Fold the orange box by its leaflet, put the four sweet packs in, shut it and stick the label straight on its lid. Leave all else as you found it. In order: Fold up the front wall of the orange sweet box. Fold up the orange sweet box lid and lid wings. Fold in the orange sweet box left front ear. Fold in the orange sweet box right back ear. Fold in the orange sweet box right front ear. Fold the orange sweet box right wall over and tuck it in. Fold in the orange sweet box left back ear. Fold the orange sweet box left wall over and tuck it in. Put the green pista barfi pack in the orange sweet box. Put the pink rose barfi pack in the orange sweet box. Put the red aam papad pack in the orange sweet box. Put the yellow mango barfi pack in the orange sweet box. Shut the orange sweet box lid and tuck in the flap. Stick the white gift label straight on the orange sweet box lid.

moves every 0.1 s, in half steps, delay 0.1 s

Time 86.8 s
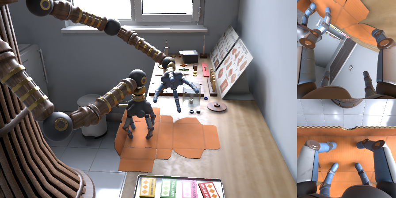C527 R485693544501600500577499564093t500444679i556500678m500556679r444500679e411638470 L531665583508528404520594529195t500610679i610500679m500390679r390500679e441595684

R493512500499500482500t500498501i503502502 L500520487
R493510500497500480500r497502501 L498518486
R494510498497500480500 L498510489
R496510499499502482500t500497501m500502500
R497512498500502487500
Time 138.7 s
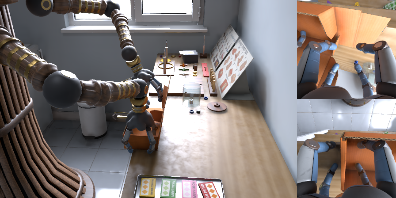C527 R487693516500600498577501564097t500441679i558501679m500558679r441500679e435584435 L504674588544586473442549565087t500555679i555500679m500449678r445500679e441569695

L486498499m500493502
L459498502m500493502
Rm501501501 L437496511497500500500m500494501e466514529
Ri501497501 L425496521494500501500m500498500e451508543
Ri502497501 L421496536485502504500m500501499e426500560
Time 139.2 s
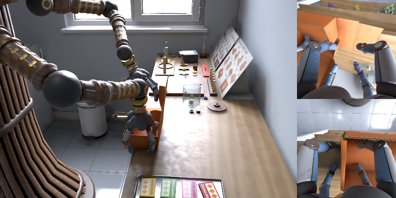C527 R487693516500600498577501564097t500441679i558501679m500558679r441500679e435584435 L494673590544586472442550564093t500555679i555500679m500442680r445500679e436571699

L425494551478502506500m500502499e406484572
L435508557475500504500e388504571
Ri502496502 L446530549475496494500m500501500e366550560
L461552533476490485500e362594535
L475566514481488478500e372618507
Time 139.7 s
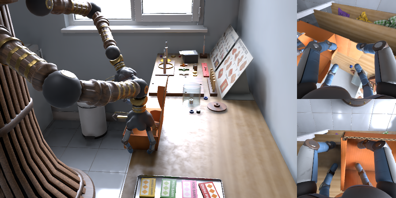C527 R486693516500600498577501564098t500441679i558501679m500558679r441500679e435584435 L477677603546577456442563551091t500555679i555500679m500444679r445500679e407575717

L485568504487486478500e379626485
Ri503495501m502501501 L488560499491486478500e386616473
Ri504495501 L491538498494490485500e422576474
L496516499498496493500e470530487
hold
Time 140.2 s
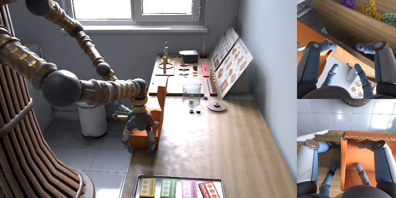C527 R487693516500600498577501564098t500441679i558501679m500559679r441500679e435584436 L474691604563563454450578538091t500555679i555500679m500445679r445500679e375605714

hold
Ri503494501 L500494500502500501500
L507470500504506508500t500498500i497500500m500503500r503500500
Rm501502501 L516444502508512516500t500494499i491500498m500509498r509500498
Ri504494502 L522430501510516520500t500499500i499500500m500501500r501500500e637360524
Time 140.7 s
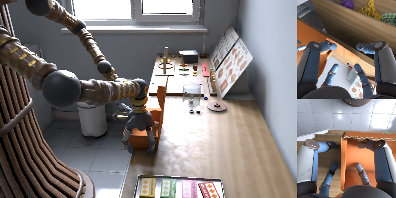C527 R487693516500600498577501564098t500441679i559500679m500559679r441500679e435584436 L475687604559566453448575541088t500554679i554500679m500446679r447500679e380600716

L524424501512518521500t500493499i490500498m500510498r510500498e627354510
Ri503497502m501502501 L528420496511514523500t500499501i499500501m500501501r500500501e614362495
L531420488508506526500t500496499i494500499m500506499r506500499e598380483
Ri502499501 L534426478505498526500t500500501i501500501m500499501r499500501e583406475
L534436471502490524500t500497500i497500500m500503500r503500500e575432466
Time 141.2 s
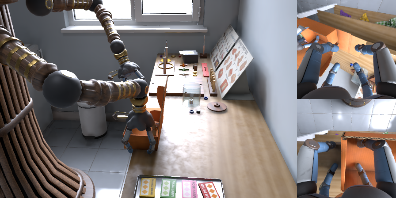C527 R486693516499600498577502564098t500441679i560497679m500559679r441500679e435584435 L482667604538581455438558553075t500548678i546500678m500454678r454500678e411564718

Ri502500501 L535446466500484520500t500491498i488500497m500512497r511500497e570444462
L535452463498480519500t500497500i498500501m500502501r502500501
Ri502501501 L535454463498476519500t500497501i498500502m500502502r502500502
L535454466498476519500t500501501i501500501m500499501r499500501
Ri501502501 L533456465497478518500t500493498i489500497m500511497r510500497
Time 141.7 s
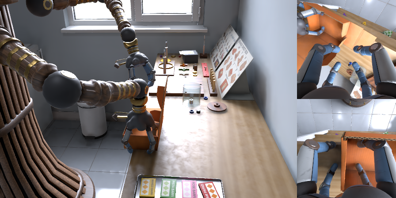C527 R486693516500600498576501564098t500441679i560498679m500559678r441500679e435584435 L493652594527588461417542537065t500543679i541500679m500458679r458500679e431548707

Ri501502502 L536456465497478518500t500496500i497500500m500503500r503500500e547472460
L535454463498478519500t500497501i497500501m500503501r502500501
Ri501503502 L533456465498478519500t500498502r501500502
L535462466497478518500t500496501i496500501m500504501r504500501
L533472465498480516500t500495500r504500500
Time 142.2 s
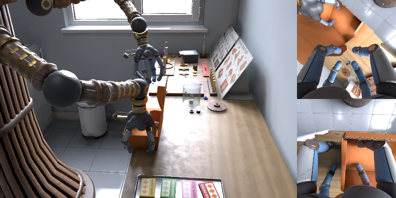C527 R486693516499600498576502565099t500441679i559498679m500560679r441500679e435584435 L502640584519591464405527517053t500537679i536500679m500464679r464500679e442542696

Ri501503501 L528492466499484512500t500493497i490500496m500510496r510500496e538500459
Rm502499501 L520522470500492507500t500497500i498500500m500502500r502500500
Ri501504501m502499502 L512538477t500495499i493500498m500507498r506500498
L508538483500498500500t500490496i486500494m500514494r513500494
Ri500504501 L506532489t500501500i502500501m500498501r499500501
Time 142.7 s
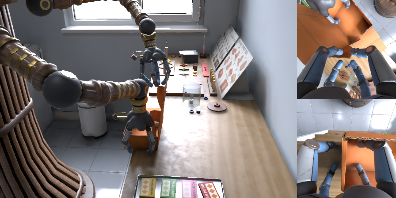C527 R486693516500600498576501565099t500441679i560498679m500560679r441500679e435584435 L508646577516592465402520509032t500527677i525500676m500475676r474500676e449546688

Ri500505501 L504530488t500504502e514522485
Rm502499501 L504528488e513516482
L504530488
L503524490
Ri499506501m502498501 L502510494
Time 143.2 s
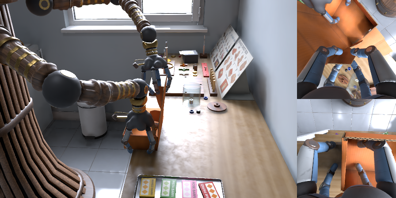C527 R486693516500600498576501565099t500441679i560499679m500560679r441500679e435583435 L509654574516592465402520509043t500531679i531500679m500469679r469500679e452551685

hold
hold
L497500500t500495500i495500500m500505500r504500500
Rm502498500
Lt500495500i495500500m500505500r505500500
